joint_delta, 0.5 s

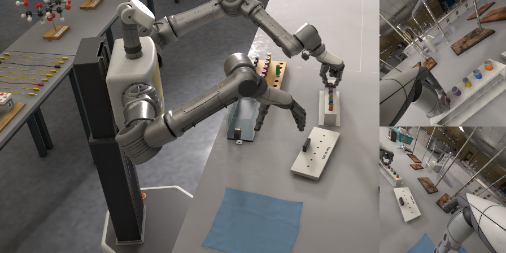R joints 100 107 -72 90 -76 79 -172, 521 -499 303, 0 0 -100, 100 0 0, 104, tips 9 -10 133, 25 112 135, 7 113 135, -11 113 131. L joints 107 33 -107 76 86 -42 56, 817 11 79, 1 0 -100, -96 29 -1, 4, tips 16 -36 134, 17 -63 136, 7 -48 68, -11 -46 60. Torso joints 642. Base. Camera 331 -1611 1184, -5 79 -61, 100 -1 -9

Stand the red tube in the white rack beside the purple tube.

L501501501500501499499503t500503500i500498500m500500500r500501501 B500500500
